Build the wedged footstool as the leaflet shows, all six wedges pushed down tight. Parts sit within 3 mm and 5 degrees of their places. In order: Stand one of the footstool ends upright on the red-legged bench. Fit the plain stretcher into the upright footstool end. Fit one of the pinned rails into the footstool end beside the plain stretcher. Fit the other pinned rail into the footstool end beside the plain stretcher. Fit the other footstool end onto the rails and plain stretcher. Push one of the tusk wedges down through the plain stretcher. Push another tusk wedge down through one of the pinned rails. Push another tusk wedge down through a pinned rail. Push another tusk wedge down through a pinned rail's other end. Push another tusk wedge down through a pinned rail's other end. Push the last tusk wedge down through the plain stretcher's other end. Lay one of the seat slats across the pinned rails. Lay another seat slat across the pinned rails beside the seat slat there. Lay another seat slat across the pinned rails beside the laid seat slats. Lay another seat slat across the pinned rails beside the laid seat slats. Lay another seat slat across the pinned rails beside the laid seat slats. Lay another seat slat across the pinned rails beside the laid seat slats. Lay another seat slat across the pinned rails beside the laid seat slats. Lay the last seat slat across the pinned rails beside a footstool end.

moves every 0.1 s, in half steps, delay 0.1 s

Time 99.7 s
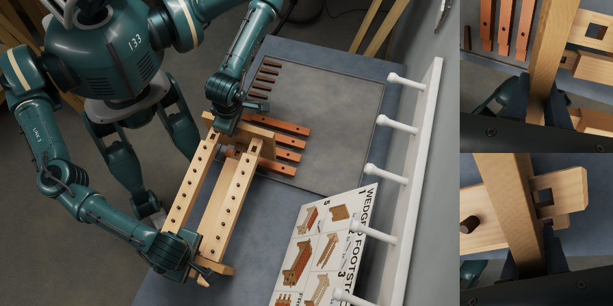C559 R459730310509598520463521410018e392680340 L486709390508597521461523411018e514631443

L497498492
hold
hold
L500498497
L503496503
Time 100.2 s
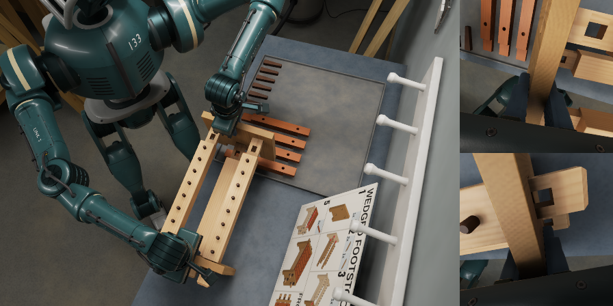C559 R459730309509598520463522410018e392680340 L486709390508597521461523411018e515631443

L506496508
L506496511
L503496508
L500496503
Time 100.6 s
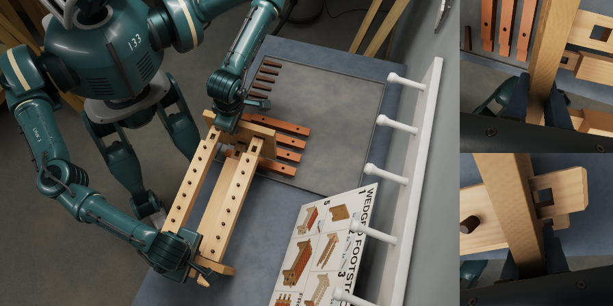C559 R459730310508598519463521409018e392680340 L487708392508598520462521410018e516631446

hold
hold
L499500496503498500500
L496504493504496499500e500510483
L496504490503498497500e504516482
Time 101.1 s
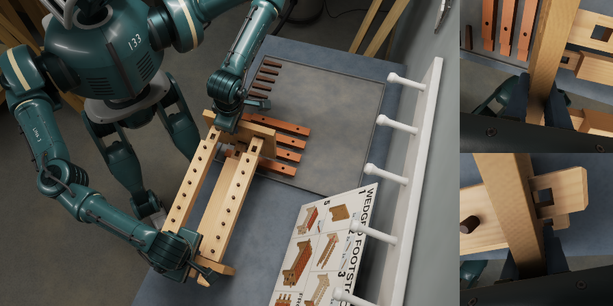C559 R459730310508598519463521409018e392680340 L487709391508597521463523410018e516632444

L496502490e504514487
L496500490
L496500490
L496498490
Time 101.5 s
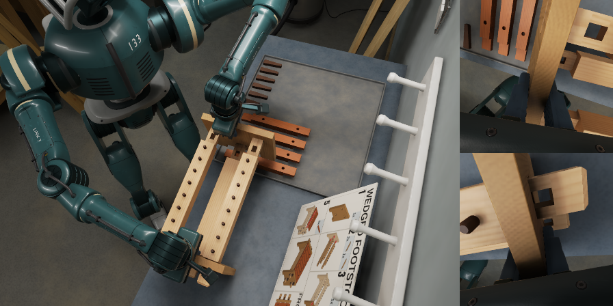C559 R459730310509598519463521410018e392680340 L486710390509597522464524410018e516634442

hold
hold
hold
R500502506506498497500 L498496482494498503500
R501502507503498500500 L495496462489498506500
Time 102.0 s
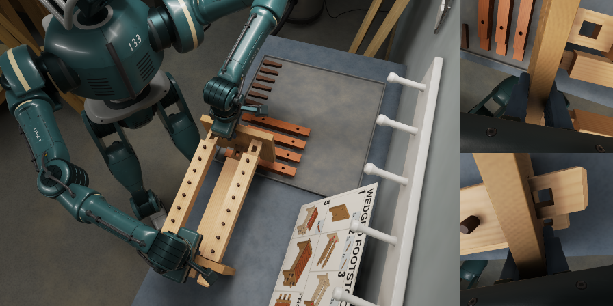C559 R459730310509598519463521409018e392680340 L486710389509597521463523410018e516634441

R503502508500498500500 L491498455490498504500
R503502508496498501500 L490498462e501520473
R503502508496498501500 L490498468e508536472
R504502507494498503500 L493502476497500500500e514542480
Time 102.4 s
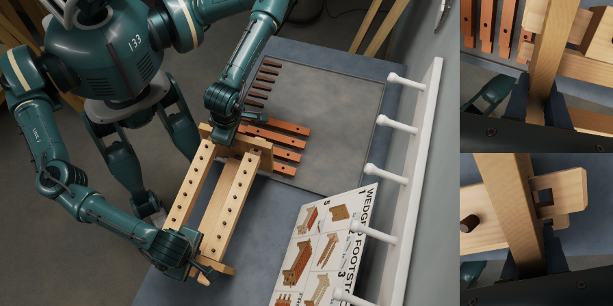C559 R459730311507598517463518409018e391680340 L484710381506598517463518409018e516638436

R506500514490498504500 L500516497492500503500e523534511
R510498524485498507500 L510530521485498507500e530524544
R513496530482498507500 L512536531480498509500e527508561
R513496530483498506500 L510534530482496507500e522504558
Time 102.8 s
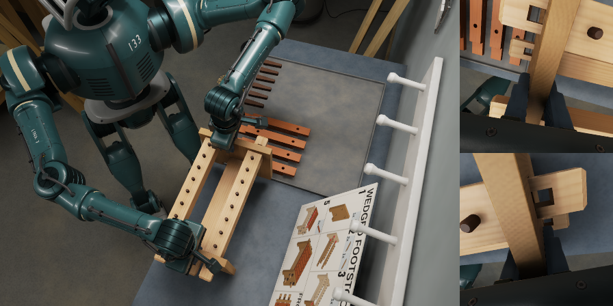C559 R461730313504600508463509408018e390679339 L485716382503599510462510408018e521644442

R510498524489500506500 L507528521487496504500e513500541
R507502518494500503500 L503520511492498503500e504498521
R506504511 L501516504e501498507
hold
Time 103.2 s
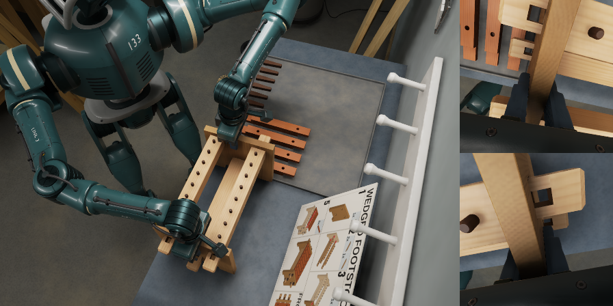C559 R462730316501600501463501407018e390679340 L486720386501600502462502407018e523643448

R506504508
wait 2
L494514503
R506504508499500501500 L490514504499498501500
L486514509
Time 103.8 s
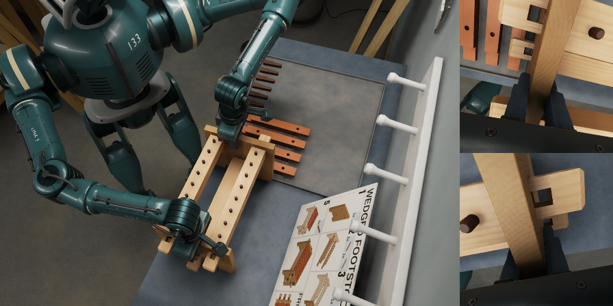C559 R462730316501600501463501407018e390679339 L486720386501600502462502407018e523643448

R507504510 L483512509497498503500
R506504508 L489514506
R506504508500500500500 L492516503
hold
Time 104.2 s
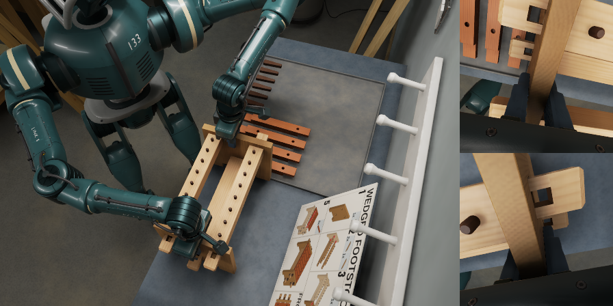C559 R462730317500600500463500407018e390679340 L485720387500600501462501407018e523643449

hold
R504498504 L492506500
R501494501 L490496496
R499492496 L487494487
R497492489 L486496478
R496492487 L488500477
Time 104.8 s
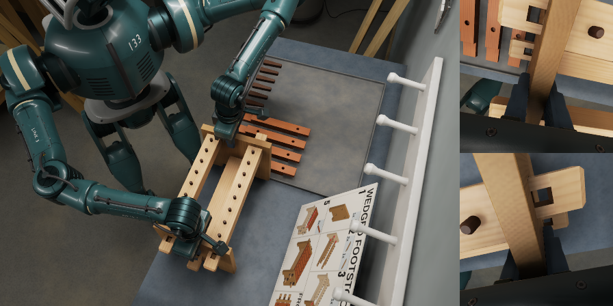C559 R462730316501600501463501407018e390679339 L484720387501600502463502407018e522642447

R497494489 L490508482
R500498494 L494512489
R500502497 L499510493
L499504496
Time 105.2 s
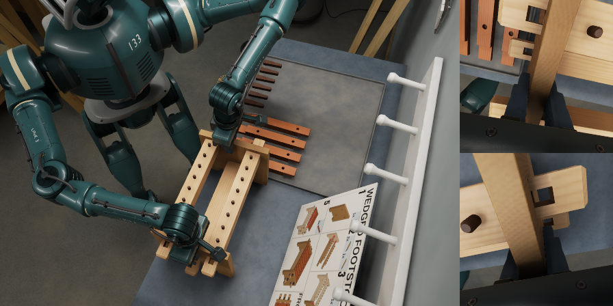C559 R461730313501600501464501407018e390679339 L482723384500600502463501407018e522643444

L497500494
hold
hold
R500500500 L500498497500500500500
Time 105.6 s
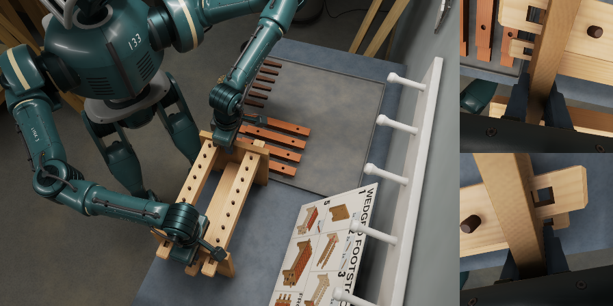C559 R461730313501600500464501407018e390679339 L482724384500600501463501407018e521643443

R500502500500500500520 L503500500500500500512
hold
hold
R500498500 L500502503500500500500
hold
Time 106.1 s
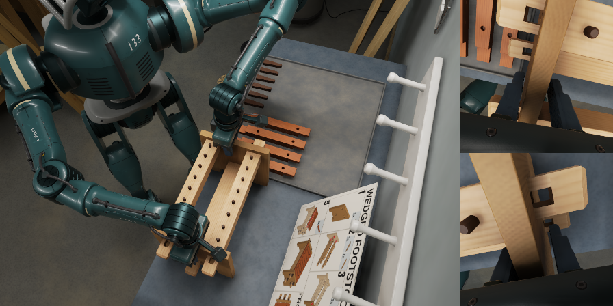C559 R461730314501600501464501407038e390679339 L483723384500600501463501407030e521643444

hold
R500496497 L500498500
R500474497 L500482500
R500448500 L500464500
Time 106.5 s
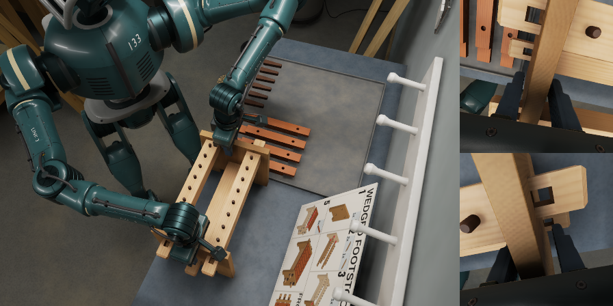C559 R461729314501600501464501407038e390678339 L483723384500600501463501407030e521642444

R500426500 L499450501e499488516
R500416500 L500444503
R500412500 L501440501
R500414500 L500442500
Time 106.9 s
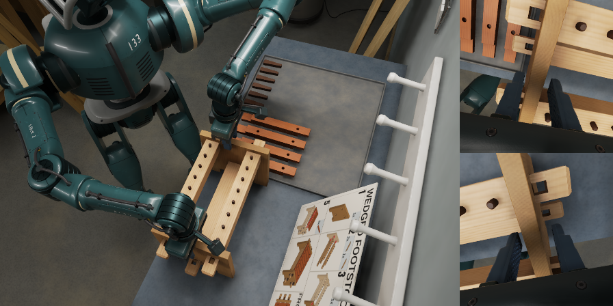C559 R461713314501600500464501407038e391670340 L483712384500600501463501407030e521639448

R500426500e511454511 L500450500
R500442500e510460510 L500460500
R500466500 L500478500
L500492500
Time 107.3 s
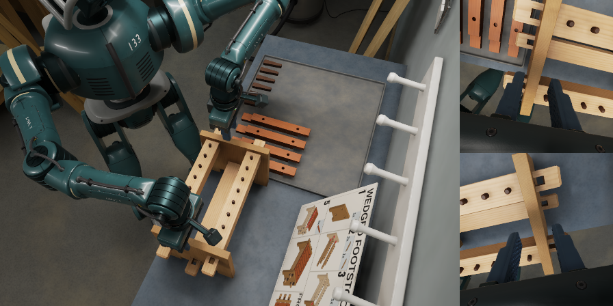C559 R461699314501600500464501407038e393662342 L483702384500600501463501407030e519636449

hold
hold
hold
B500500506
B500500518
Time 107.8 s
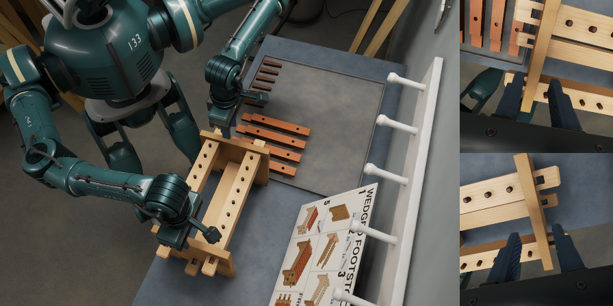C559 R461698314501600500464501407038e394662342 L483702384500600501463501407030e519636450

B500500532
B500500544
B500500554
B500500563
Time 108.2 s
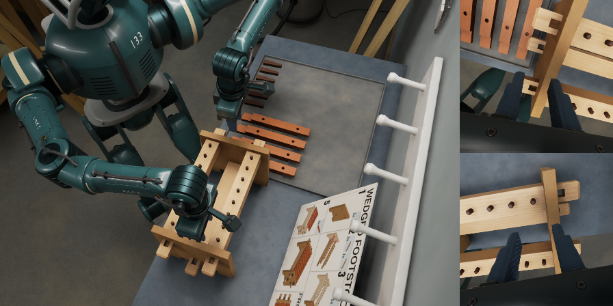C559 R474699321501600501473501404038e406662342 L489702393500600501473501404030e518636464

B500500571
B500500576
B500500579
B499500579
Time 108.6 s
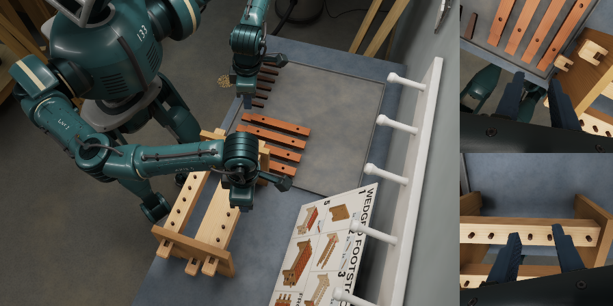C559 R499699340500600501494501400038e429662347 L498702413500600501493501400030e512636490

B499500577
B500500573
B500500567
B500500558
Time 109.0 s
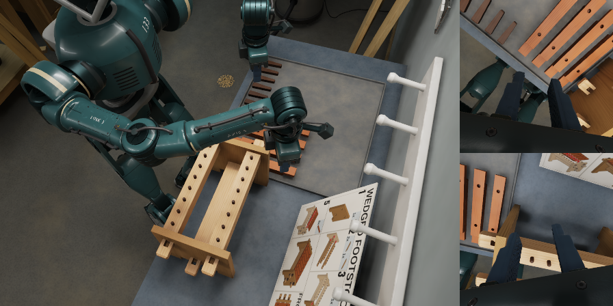C559 R520698365500600501516501401038e450662356 L503702437500600501516501401030e500636514

B500500548
B500500536
B500500523
B500500510
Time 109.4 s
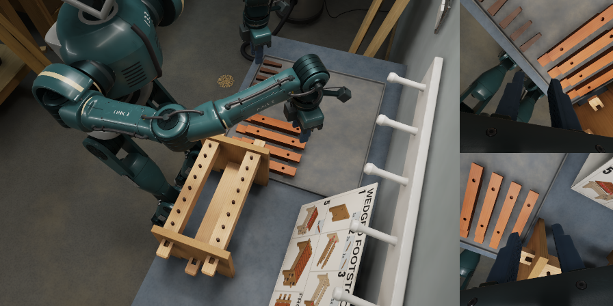C559 R529699381500600501529501404038e459662362 L503702450500600501528501404030e491636525

hold
hold
hold
hold
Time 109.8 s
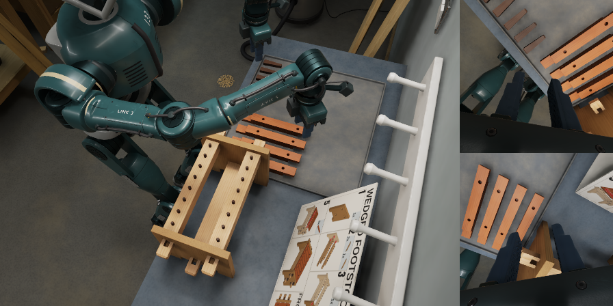C559 R530699382500600501530501405038e460662363 L503702451500600501529501404030e491636525

hold
L501500501
L507500507501500499500
L516498518501498496500
L524496529503496494500e486492520
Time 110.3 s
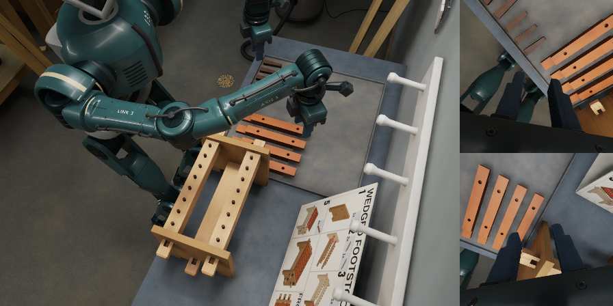C559 R530699382500600501530501405038e460662363 L505702453501600502530501404030e491636526

L530494541504496493500e479488524
L537492551503494491500e475488531
L540492562504494490500e471492538
L543492573504494490500e466494543
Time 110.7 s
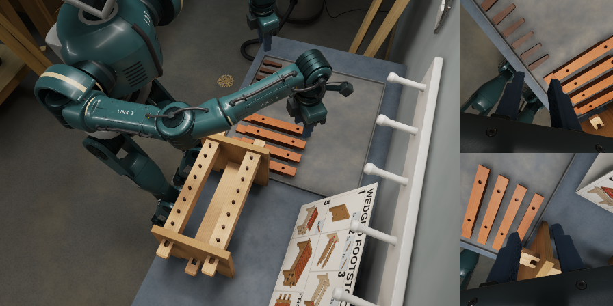C559 R530698383500600501530501405038e460662362 L512700464507600504533502406030e485634533

L543494582506492489500e462498547
L542494589506492491500e459500550
L539496597506492491500e457506553
L533500603504494493500e454512556
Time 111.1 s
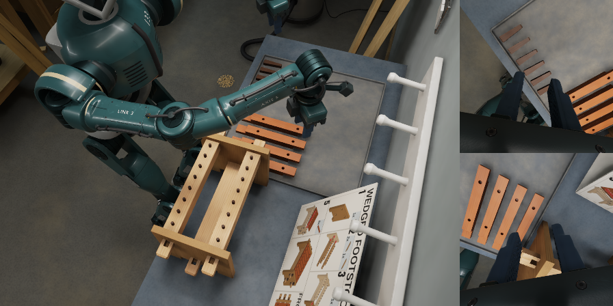C559 R530699383500600501530501405038e460662363 L521699482513599508539502408030e477634544

L526508604504496496500e454520556
L518516602503496497500e455528554
L511524597e457536553
L504534590501500501500e459544550
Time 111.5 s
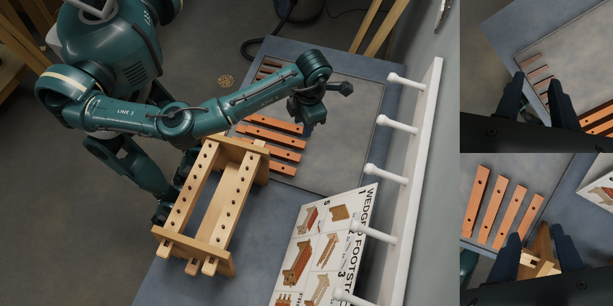C559 R530699383500600501530501405038e460662362 L525702504515598510542502409030e467640556

L498544579499504504500e465552544
L494554567497508506500e469558540
L491562552496512507500
L489566534497516509500e486564526
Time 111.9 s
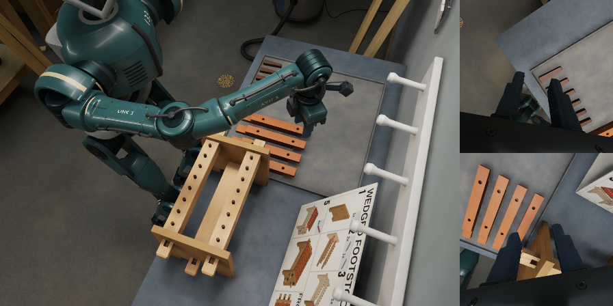C559 R530699383500600501530501405038e460662363 L524712519512599506537501407030e461653564

L489570517497520509500e493562518
L487570502496524507500e500566511
L487568487494528509500e507570507
L490564476496530507500e517562500
